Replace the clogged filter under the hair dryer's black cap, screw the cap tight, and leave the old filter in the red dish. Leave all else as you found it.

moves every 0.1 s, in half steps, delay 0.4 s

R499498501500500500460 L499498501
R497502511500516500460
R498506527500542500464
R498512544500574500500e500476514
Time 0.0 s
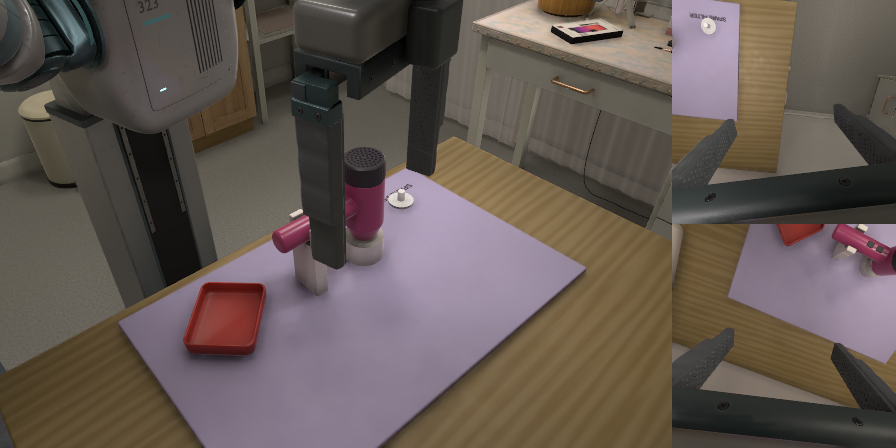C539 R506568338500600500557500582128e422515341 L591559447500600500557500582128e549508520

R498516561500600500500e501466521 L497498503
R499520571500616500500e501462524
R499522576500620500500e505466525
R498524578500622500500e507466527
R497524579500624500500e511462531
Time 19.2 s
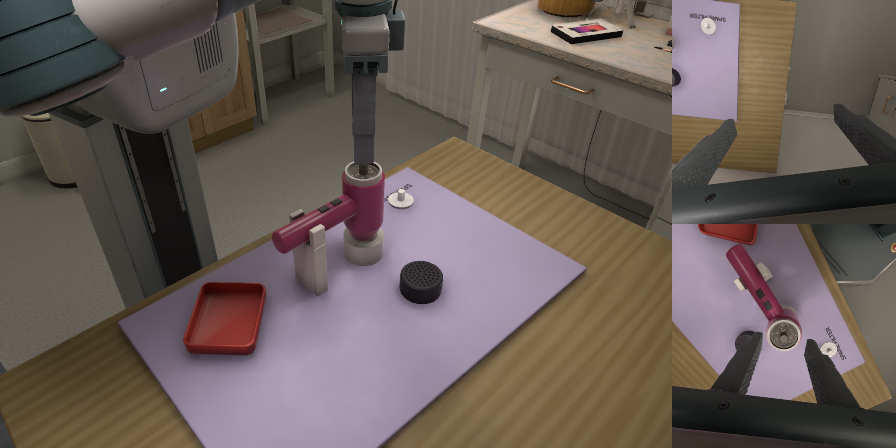C539 R506595404500600500500500600048e445532345 L591559447500600500557500582128e549508520

R497512500
R497504500
hold
R497498500500500500472
hold
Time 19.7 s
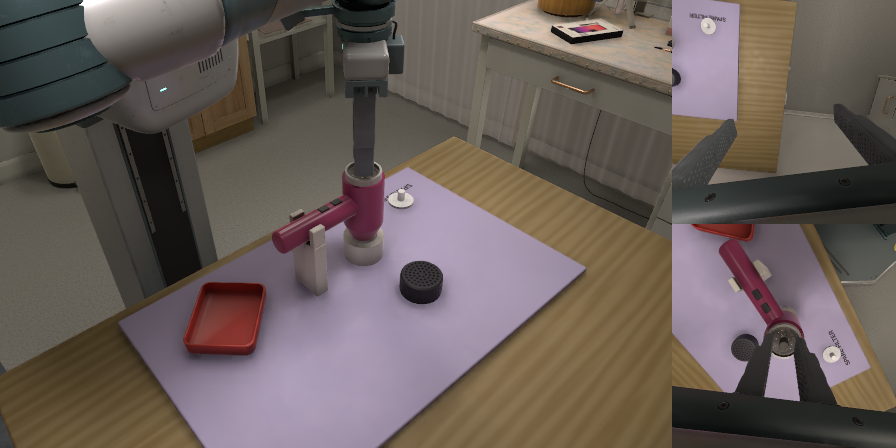C539 R506602404500600500500500600028e446535344 L591559447500600500557500582128e549508520

hold
hold
hold
hold
R499492501
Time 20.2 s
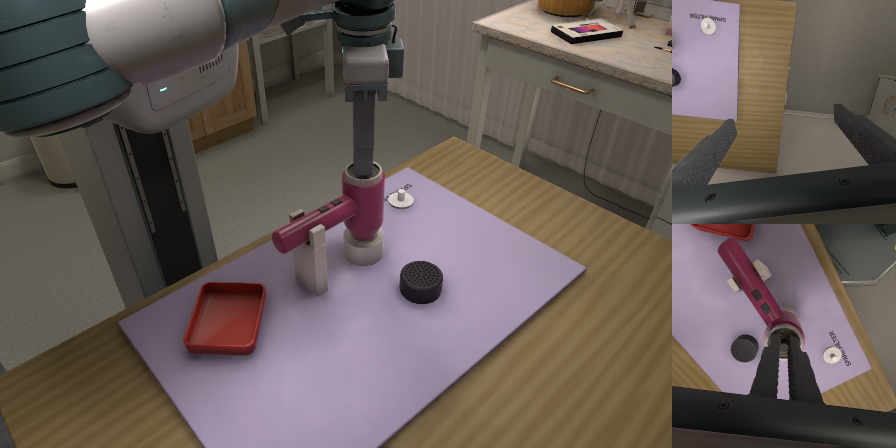C539 R506602404500600500500500600011e446536344 L591559447500600500557500582128e549508520

R499484501
R499474501
R497470500
hold
R497488500
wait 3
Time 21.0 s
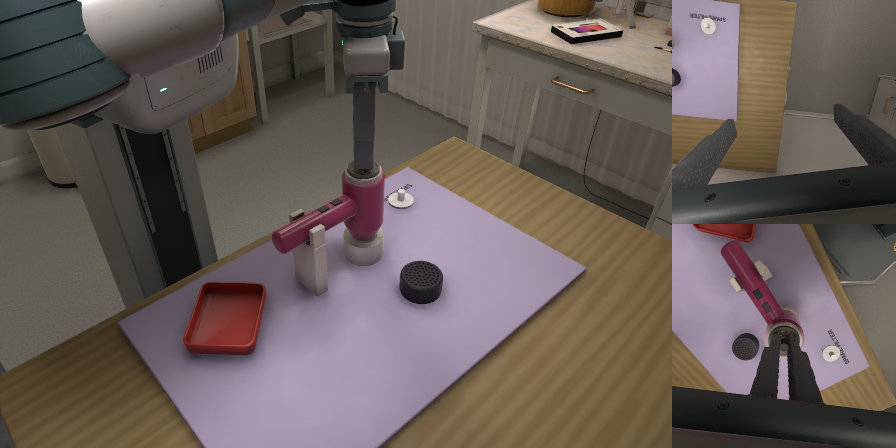C539 R506599404500600500500500600011e446534344 L591559447500600500557500582128e549508520

R480486489
R461476474
R431478453
R410490437e406506450
R397506427e390514445
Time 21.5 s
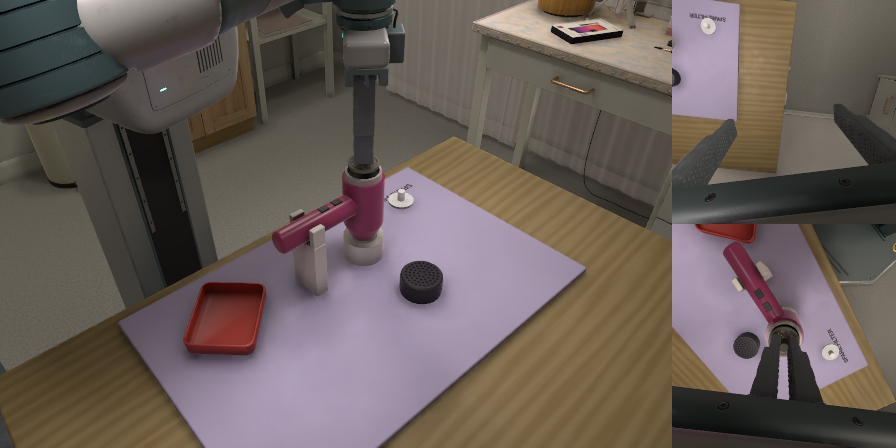C539 R506598404500600500500500600011e446533345 L591559447500600500557500582128e549508520

R395516424
R393526426
R397532427
R402546431e381546462
R409562436e389552469
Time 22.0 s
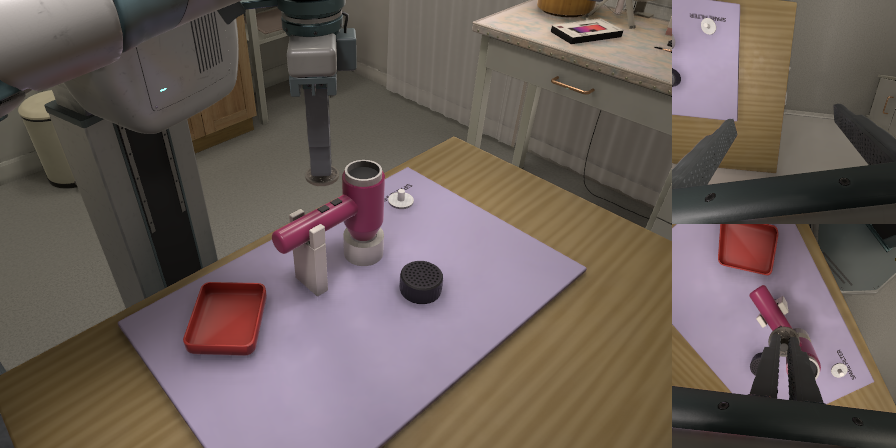C539 R490596392501600500500500600011e430533336 L591559447500600500557500582128e549508520

R423582447e407558477
R438598457e422564481
R452600469
R463596477
R475578486
